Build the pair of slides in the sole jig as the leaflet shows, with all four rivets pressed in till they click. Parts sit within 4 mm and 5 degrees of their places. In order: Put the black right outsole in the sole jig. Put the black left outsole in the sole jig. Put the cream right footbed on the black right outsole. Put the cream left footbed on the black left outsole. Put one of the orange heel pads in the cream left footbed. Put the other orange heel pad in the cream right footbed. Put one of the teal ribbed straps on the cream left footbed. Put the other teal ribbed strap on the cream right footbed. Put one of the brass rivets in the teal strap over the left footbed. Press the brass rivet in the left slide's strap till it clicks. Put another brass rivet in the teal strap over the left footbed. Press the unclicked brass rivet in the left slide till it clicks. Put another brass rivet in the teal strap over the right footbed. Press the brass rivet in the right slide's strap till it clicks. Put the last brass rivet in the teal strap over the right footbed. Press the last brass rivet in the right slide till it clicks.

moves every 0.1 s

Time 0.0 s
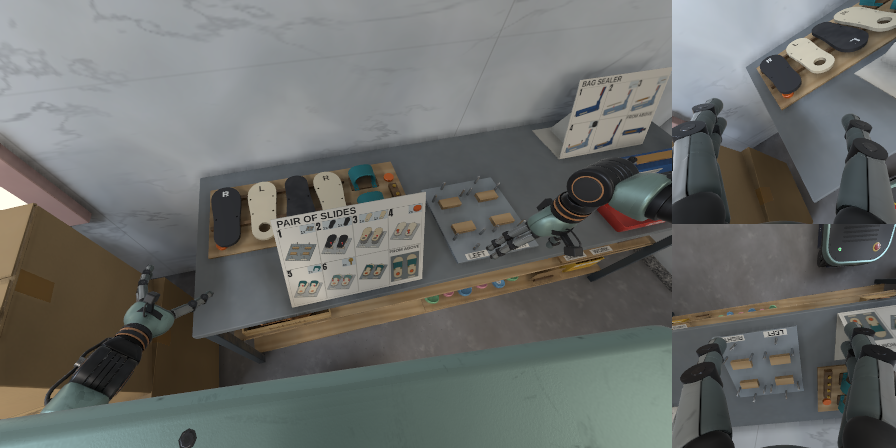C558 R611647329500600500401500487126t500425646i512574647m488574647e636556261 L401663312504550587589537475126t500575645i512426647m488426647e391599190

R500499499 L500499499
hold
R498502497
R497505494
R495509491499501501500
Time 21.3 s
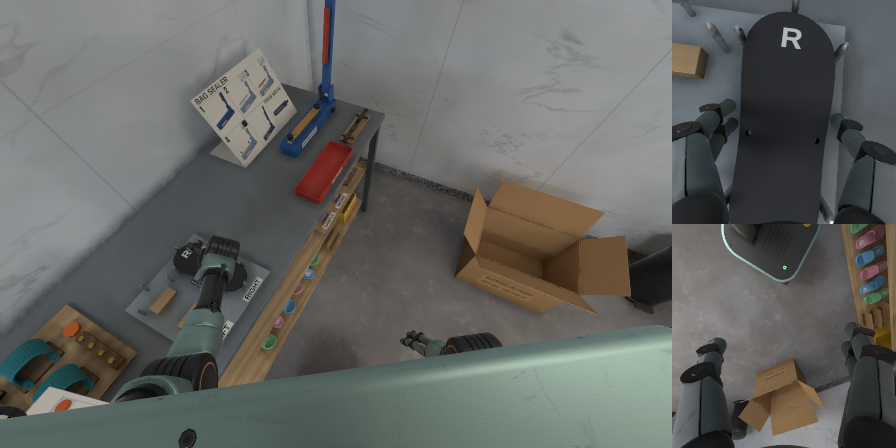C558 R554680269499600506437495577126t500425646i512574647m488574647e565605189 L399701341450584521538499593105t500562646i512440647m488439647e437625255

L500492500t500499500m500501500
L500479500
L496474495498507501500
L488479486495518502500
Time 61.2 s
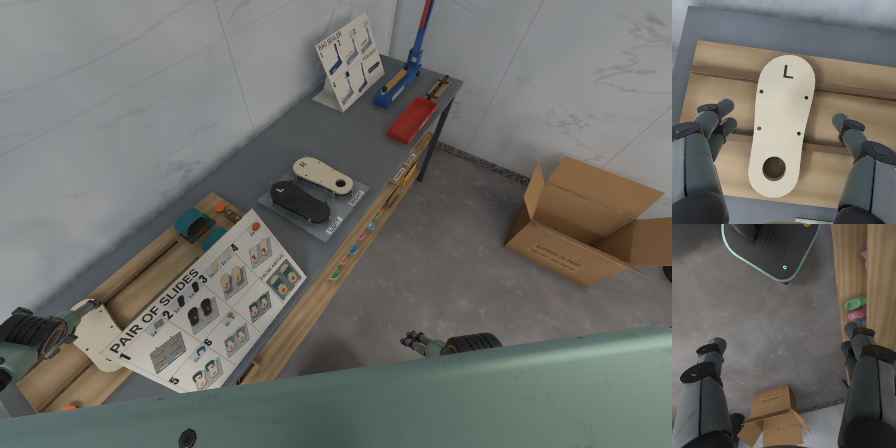C557 R554679270499600506437495577126t500425646i512574647m488574647e565605189 L332684291454585526550500587108t500564645i512438646m488438646e377594209

L500521498500501501500
L501513499
L502509500
L501505500
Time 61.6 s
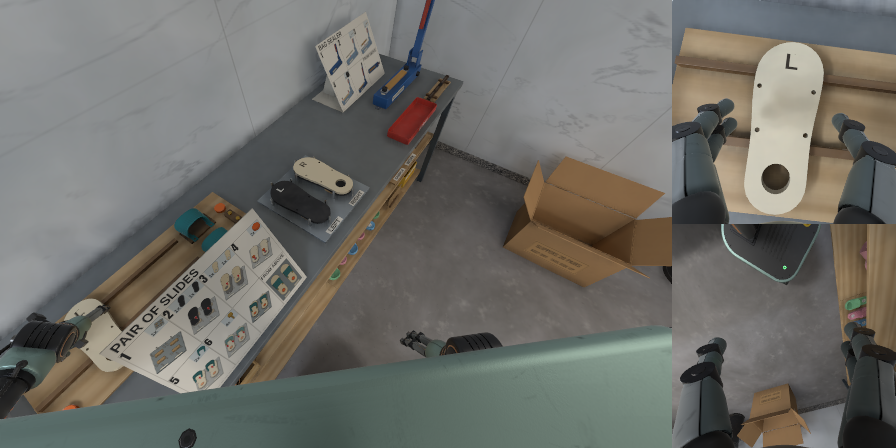C557 R554679270499600506437495577126t500425646i512574647m488574647e565605189 L332691291454585527550500586108t500564645i512438646m488438646e382601211

L501501500
hold
hold
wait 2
L500498500
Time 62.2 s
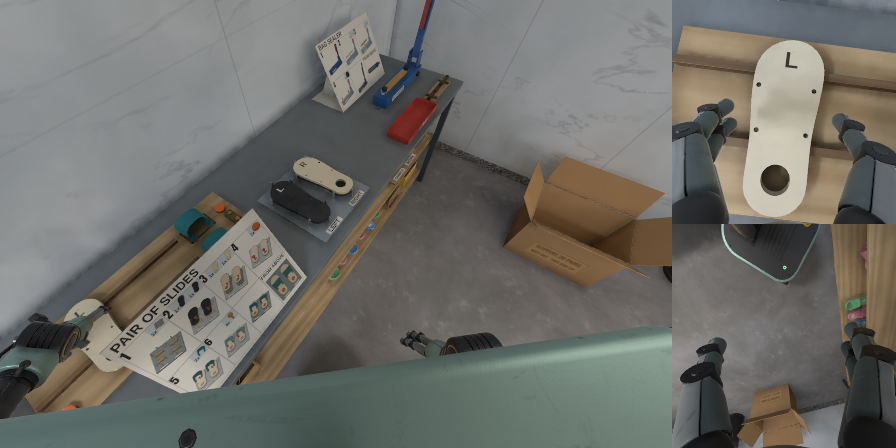C557 R554679270499600506437495577126t500425646i512574647m488574647e565605189 L332692291454585527550500586108t500564645i512438646m488438646e383602211

hold
hold
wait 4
L501507499
L501516499
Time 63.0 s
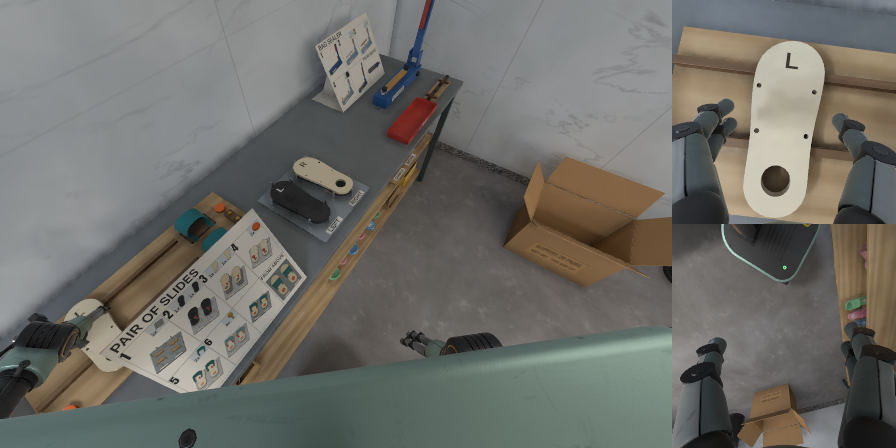C557 R554679270499600506437495577126t500425646i512574647m488574647e565605189 L332693291454585527551500586108t500564645i512438646m488438646e383602211

L501520500500500499500
L501518500
L501516500
L502514500
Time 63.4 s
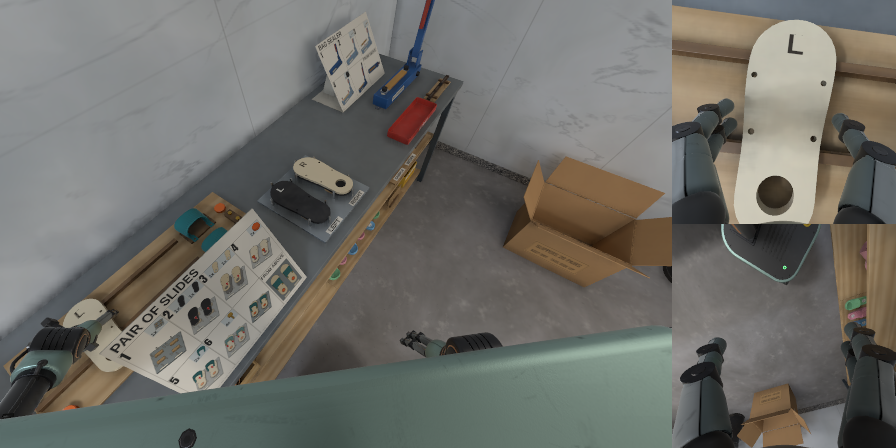C557 R554679270499600506437495577126t500425646i512574647m488574647e565605189 L332700290455585526551500586108t500564645i512438646m488438646e388608215

L501507500
hold
hold
L501499500t500495500i500505500m500505500
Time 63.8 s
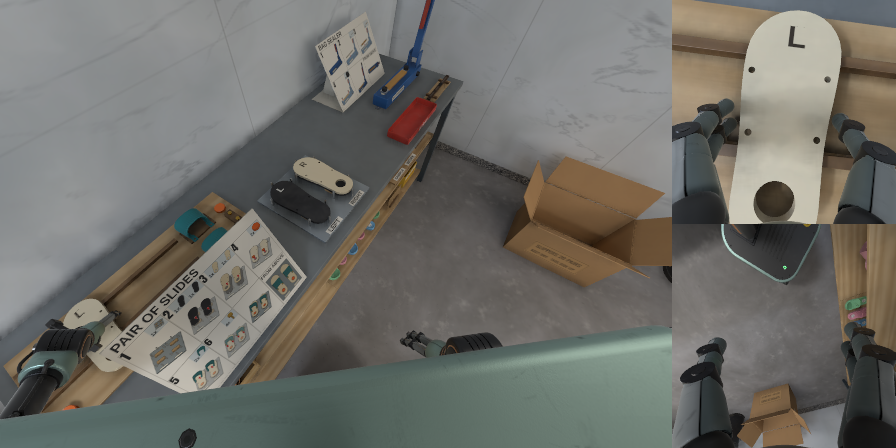C557 R554679270499600506437495577126t500425646i512574647m488574647e565605189 L332703290455585527551500586108t500564645i512438646m488438646e389610216

Lt500487500i500512500m500512500
Li500512500m500512500
Lt500491500i500505500m500505500
Lt500500501i500503501
Lt500492502i500509501m500508501
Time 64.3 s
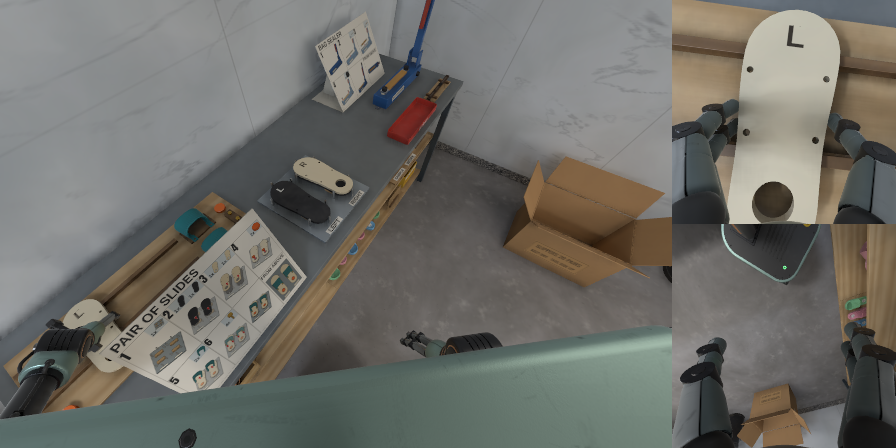C557 R554679270499600506437495577126t500425646i512574647m488574647e565605189 L332703290455585527551500586095t500557645i512444646m488445646e389610216

Lt500483501i500515501m500514501
Lt500481501i500515501m500514501
Lt500478500i500518500m500516500
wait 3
L501493500
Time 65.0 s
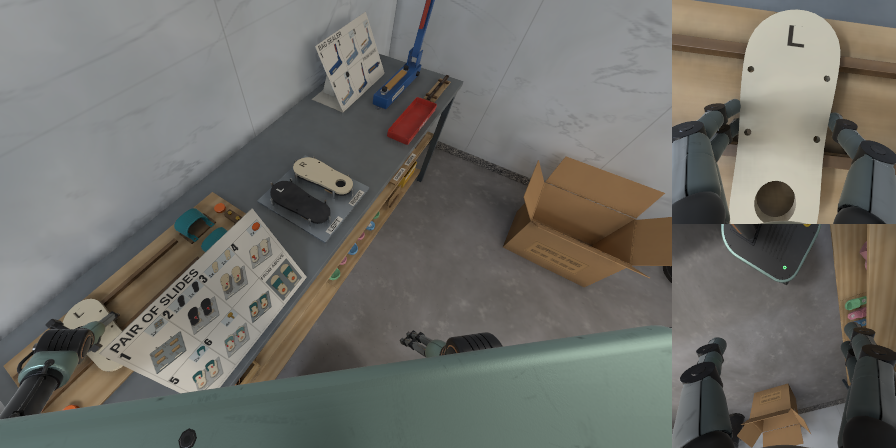C557 R554679270499600506437495577126t500425646i512574647m488574647e565605189 L332703290455585527551500586092t500557646i512447647m488448647e389610216

L501486500
L500481500
L501478500
L500471500
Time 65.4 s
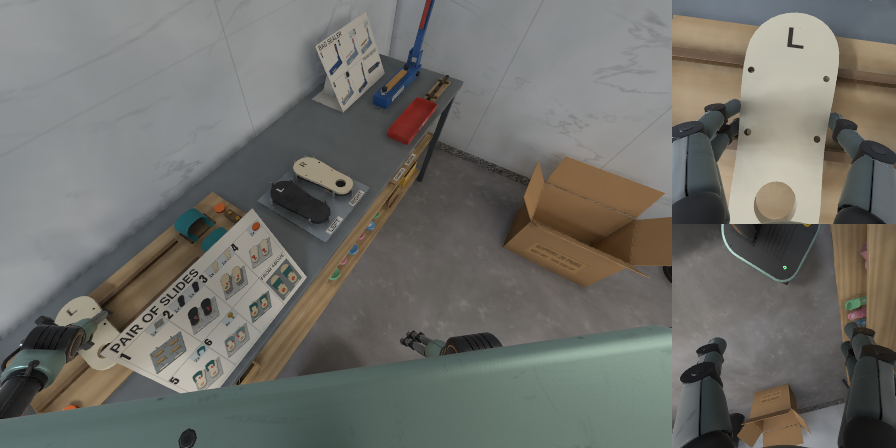C557 R554679270499600506437495577126t500425646i512574647m488574647e565605189 L332696290455585527550500586092t500557646i512447647m488448647e385605212

L500467500
L501468500
L502476500
L501486500
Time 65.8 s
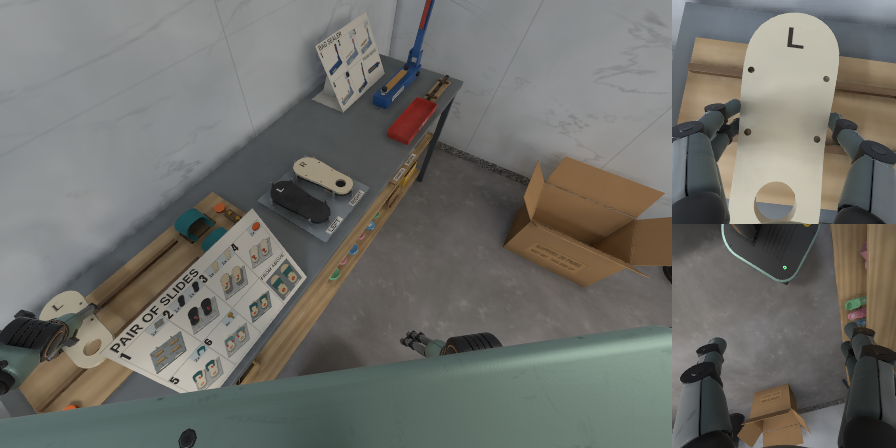C557 R554679270499600506437495577126t500425646i512574647m488574647e565605189 L332684290455585527551500586092t500557646i512447647m488448647e377594209

hold
hold
L501499500
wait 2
B502498499
B509493494
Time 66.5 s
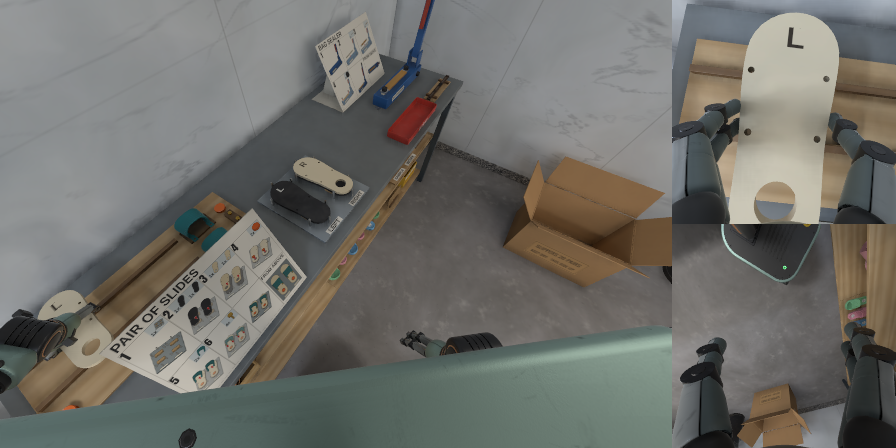C557 R554679270499600506437495577126t500425646i512574647m488574647e565605189 L332683290455585527551500586092t500557646i512447647m488448647e376593209

B519485487
B529477480
B537471475
B545465470
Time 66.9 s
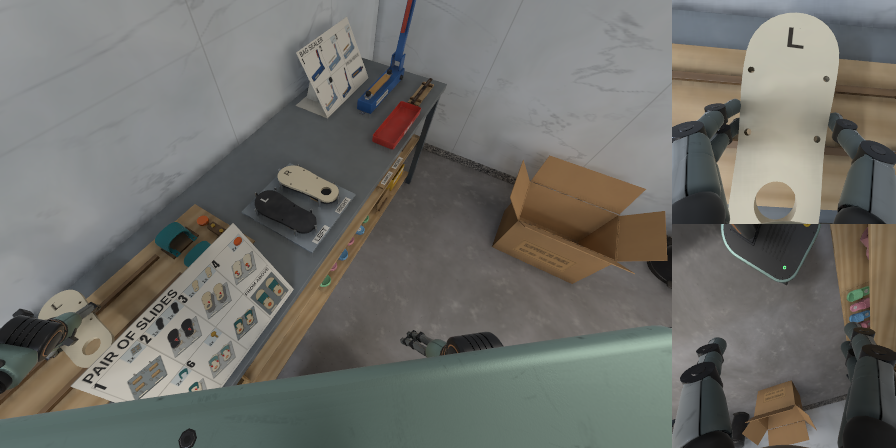C557 R555679271499600507437494577126t500425646i512574647m488574647e567605192 L333684292455585527551499586092t500557646i512447647m488448647e377593211

B548461468
B551458465
B550459465
B549460466
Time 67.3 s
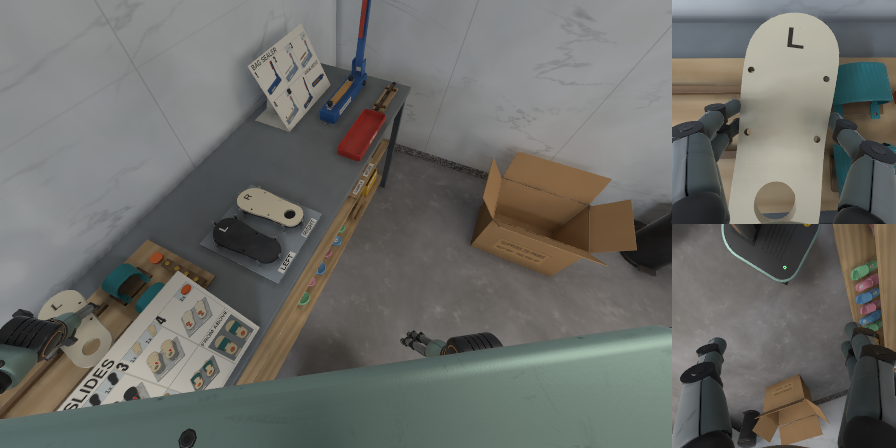C558 R555679269499600506437495577126t500425646i512574647m488574647e567605191 L333683290455585527551500586092t500557646i512447647m488448647e378593213

B545464469
B541467472
B533473477
B524481483
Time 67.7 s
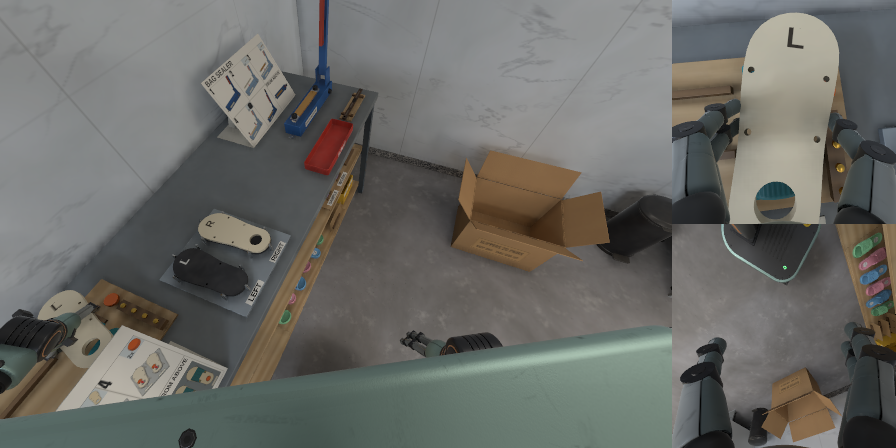C558 R554680269499600506437495577126t500425646i512574647m488574647e565605187 L332683290455585526550500586092t500557646i512447647m488448647e376593207

B514490490
L499499496501500500500
hold
hold
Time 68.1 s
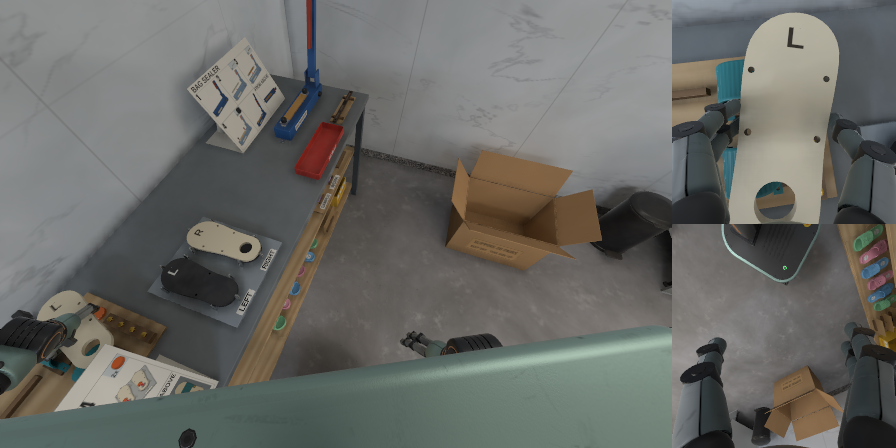C558 R554680269499600506437495577126t500425646i512574647m488574647e565604187 L332683289454585526550500586092t500557646i512447647m488448647e375592207

hold
hold
hold
hold
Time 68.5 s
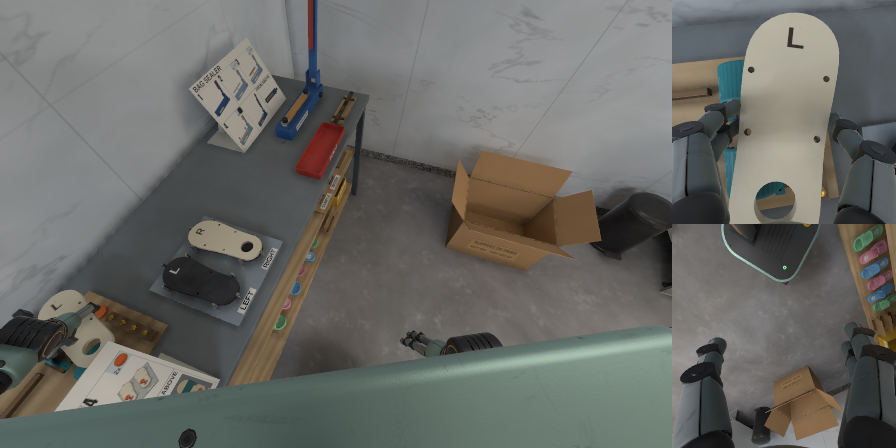C558 R554680270499600506437495577126t500425646i512574647m488574647e565605189 L332683290455585527550500586092t500557646i512447647m488448647e376593209

hold
hold
L510493510500499500500
L521488523500498500500
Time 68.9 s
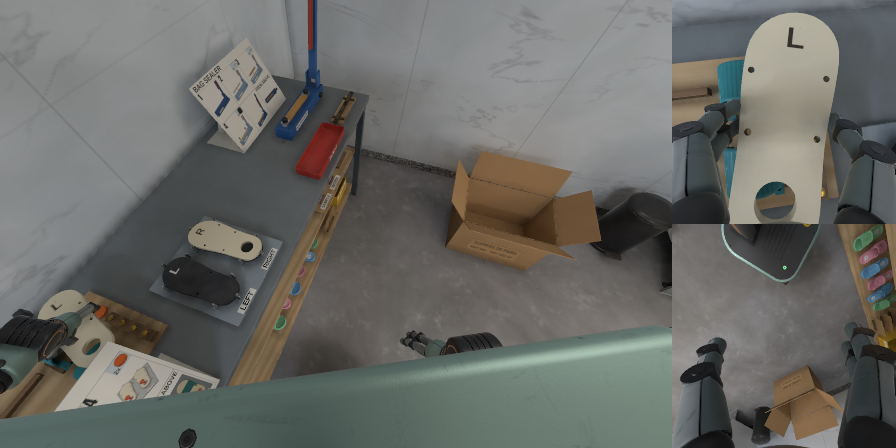C557 R554679270499600506437495577126t500425646i512574647m488574647e566605189 L334683292455585526550500587092t500557646i512447647m488448647e377594210

L531485533501496501500
L537487535501495501500
L542490535500495500500
L545494533500495500500
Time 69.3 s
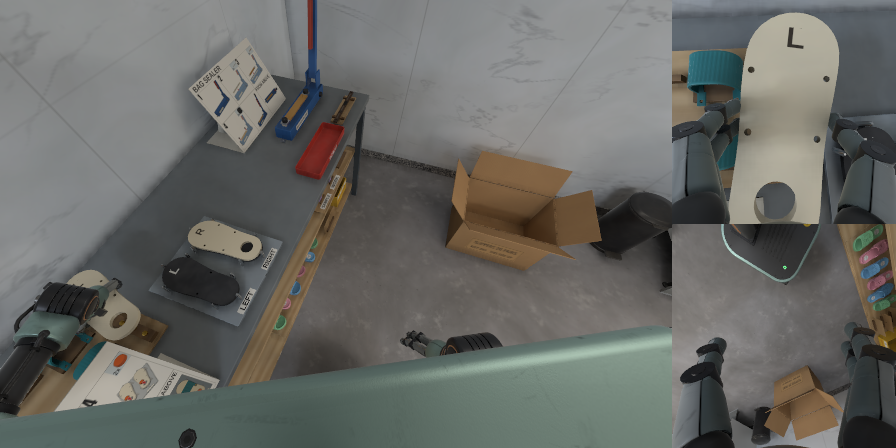C558 R554679270499600506437495577126t500425646i512574647m488574647e565605189 L348678306453585524544499590092t500557646i512447647m488448647e386607216

L546498530501495501500
L547500529501494501500
L548503528501494501500
L548506525501495501500
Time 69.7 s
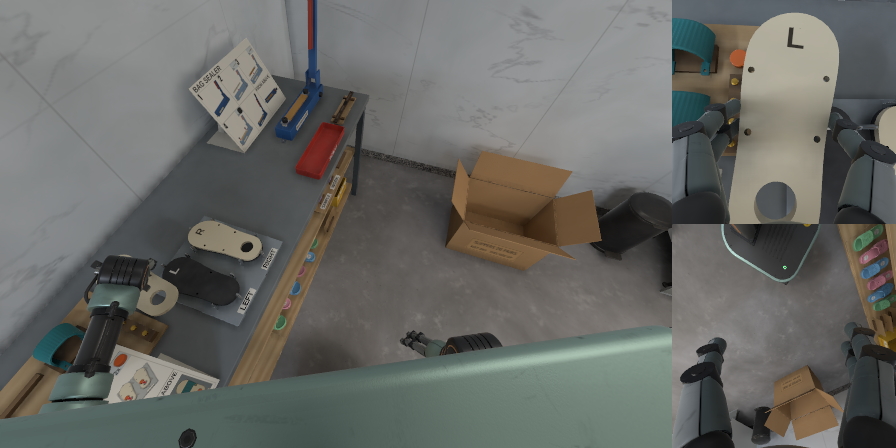C557 R554679270499600506437495577126t500425646i512574647m488574647e565605189 L365678317450584521538499593092t500557646i512447647m488448647e407622228

L549510522501495500500
L547514519500495500500
L545518516500496500500
L539520511501497501500
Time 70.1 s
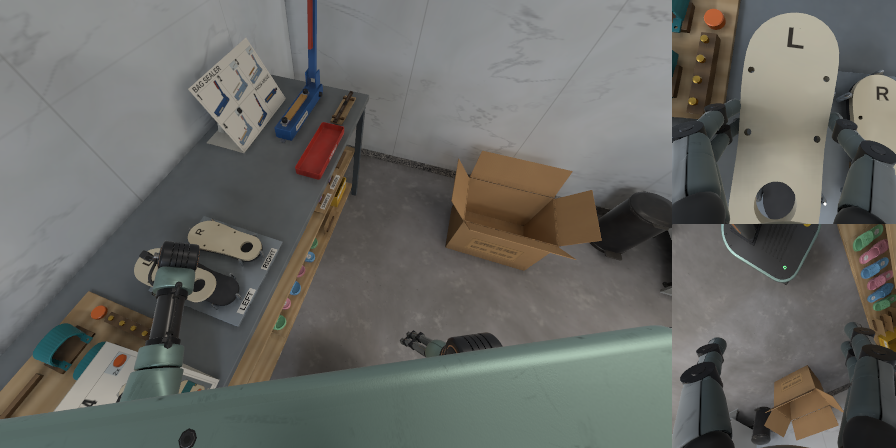C558 R554680269499600506437495577126t500425646i512574647m488574647e565605189 L387684327449584518530499595092t500557646i512447647m488448647e428628238

L528517505501498501500
L516513502501498500500
L506510500
L501508499
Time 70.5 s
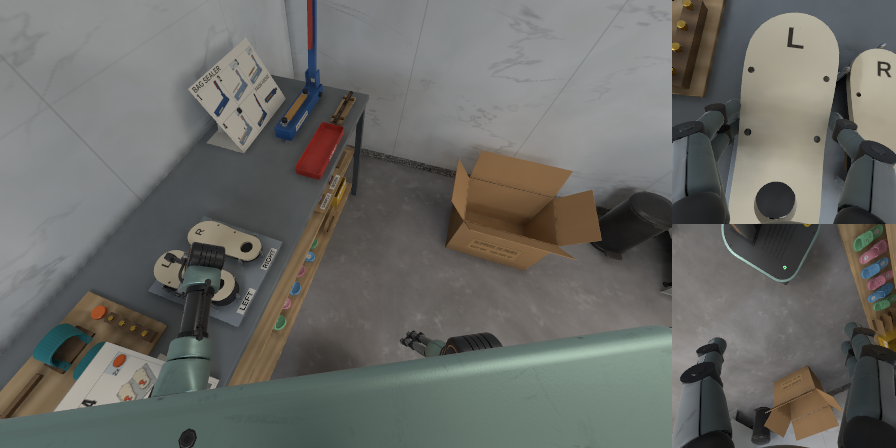C558 R554680269499600506437495577126t500425646i512574647m488574647e565605189 L395690328447583517528498596092t500557646i512447647m488448647e436628241

L499505499
hold
hold
hold
hold
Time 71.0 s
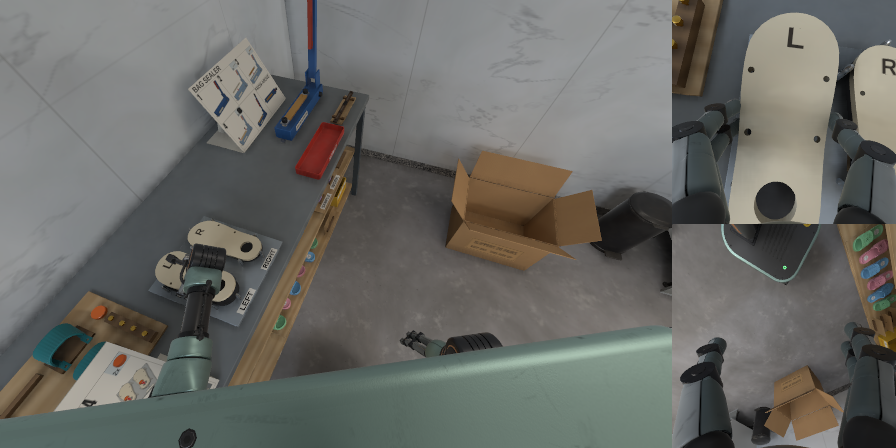C558 R554680269499600506437495577126t500425646i512574647m488574647e565605189 L395692328448584517528498596092t500557646i512447647m488448647e436628241

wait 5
L500500499
hold
hold
hold
L501503499t500482500i500515500m500513500
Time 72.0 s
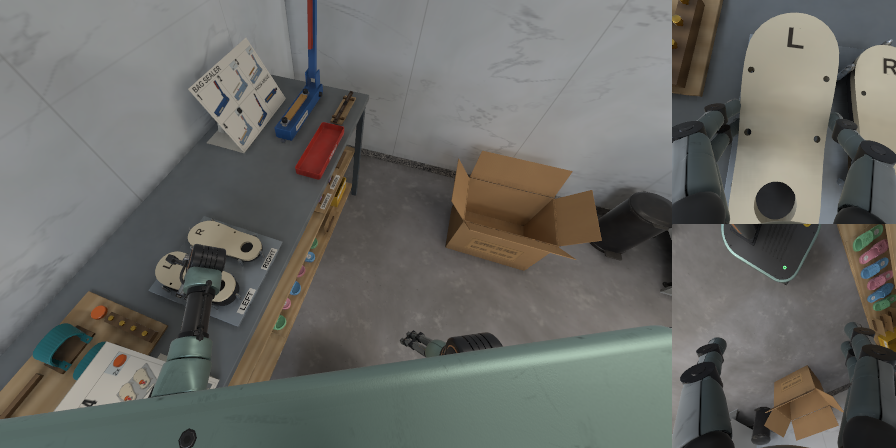C558 R554680269499600506437495577126t500425646i512574647m488574647e565605189 L395692328448583517528498596092t500557646i512447647m488448647e436628241

L501507499499500500500t500484500i500513500m500511500
L500509499t500486500i500512500m500510500
L500510500t500486500i500511500
L500510500t500487501m500508501
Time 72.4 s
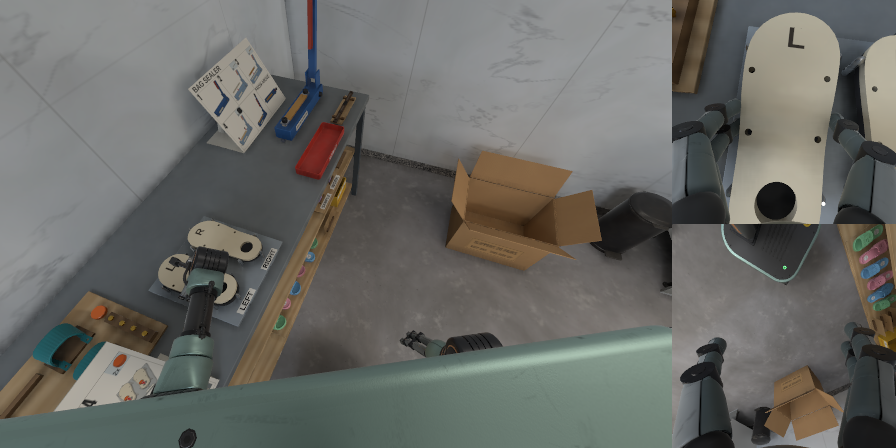C558 R554680269499600506437495577126t500425646i512574647m488574647e565605189 L395696328448584516528499596093t500558645i512447647m488449646e436628242

L501509500i500510501
L501507499t500488501i500510501
Lt500489501i500509501m500508501
hold
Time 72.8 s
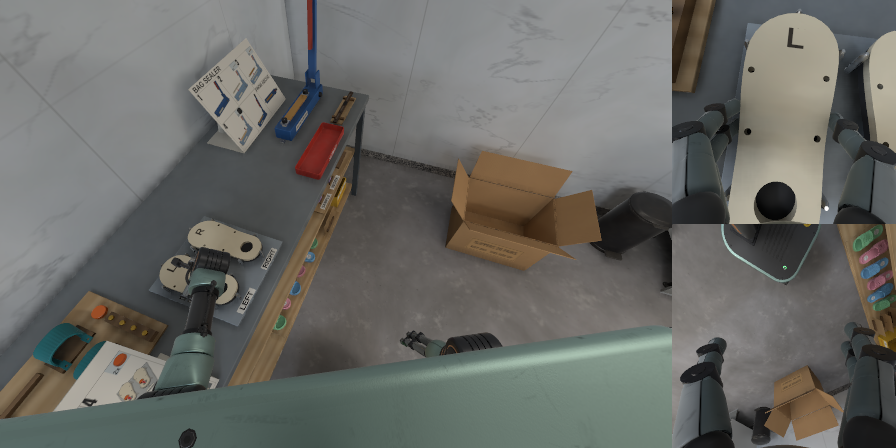C557 R554680270499600506437495577126t500425646i512574647m488574647e565605189 L394698329447584516528500596093t500558646i512447647m488448646e435628244

Lt500488501
hold
hold
hold
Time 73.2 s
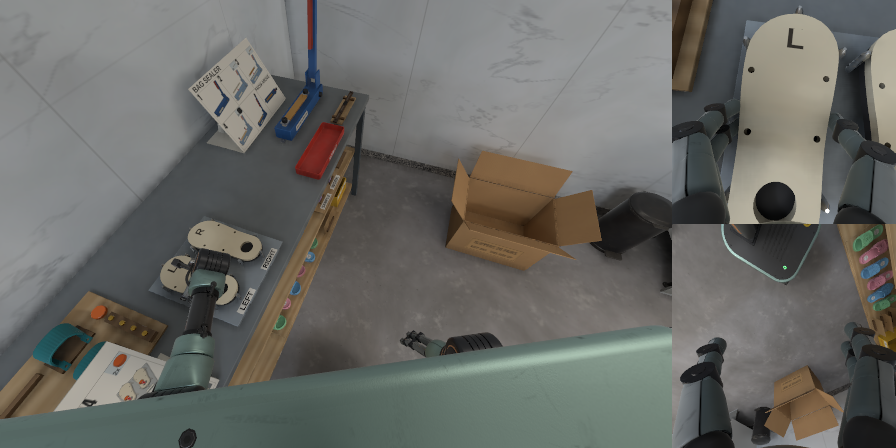C557 R554680270499600506437495577126t500425646i512574647m488574647e565605189 L395699328448584516528499596093t500557646i512446647m488447647e436628243

hold
Lt500492500i500508500m500507500
Lt500497500i500503500m500502500
Lt500501500i500499500m500499500
Lt500502500i500498500m500498500
Lt500503500i500497500m500497500
Lt500504500i500496500m500496500
Li500496500m500494500
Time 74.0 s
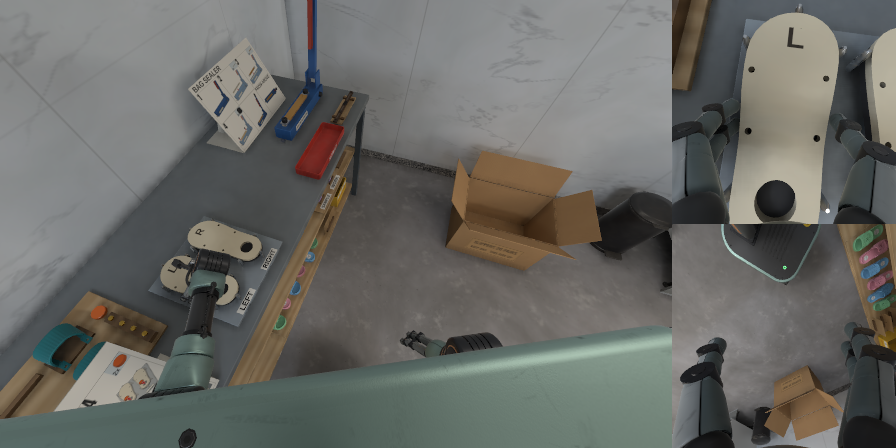C558 R554680269499600506437495577126t500425646i512574647m488574647e565605189 L395699328448584516528499596099t500560645i512444647m488445646e436628243

Lt500501500i500497500
Li500498500
Lt500499500m500499500
L500497500
